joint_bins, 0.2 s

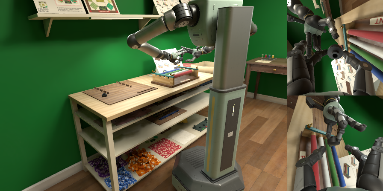R joints 41 69 -74 110 -10 27 93, 491 -125 235, 27 92 -26, 70 0 71, 51, tips 0 -35 145, 23 101 130, 0 34 146, -23 102 129. L joints 61 43 -101 108 5 3 41, 496 -77 227, 27 -93 -26, 21 32 -92, 37, tips 0 29 145, 23 -79 144, 0 -26 147, -23 -85 143. Torso joints 851. Base. Camera -905 958 503, 85 -39 -34, -43 -90 -5

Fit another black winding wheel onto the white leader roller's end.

127 121 128 127 128 122 127 105 128 128 128 128 128 128 128 128 128 128 128 128 128 128 128 128 128 128 128 44 128 128 128 128 128 128 128 128 128 128 128 128 128 128 128 128
